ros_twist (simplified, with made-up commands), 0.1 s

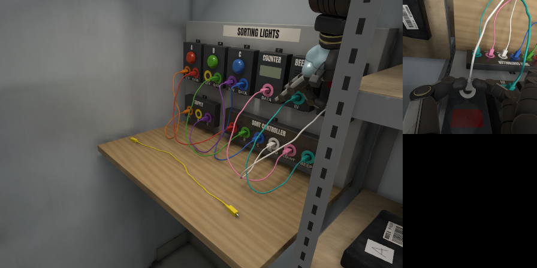R 905 -234 247, 39 8 -92, -12 99 4, 9, tips 0 -18 158, 30 122 159, 0 15 160, -30 126 156. Camera 255 -535 447, 57 71 -40, 79 -62 3

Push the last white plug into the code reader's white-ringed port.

twist: {linear: {x: 0.026, y: 0.000, z: -0.002}, angular: {x: 0.01, y: -0.05, z: 0.16}}
gripper: {position: 0.000}
thumb: {thumb_x: 0.000, thumb_y: 0.000, thumb_z: 0.000}
index: {index_x: 0.000, index_y: 0.000, index_z: 0.000}
middle: {middle_x: 0.000, middle_y: 0.000, middle_z: 0.000}
ring: {ring_x: 0.000, ring_y: 0.000, ring_z: 0.000}
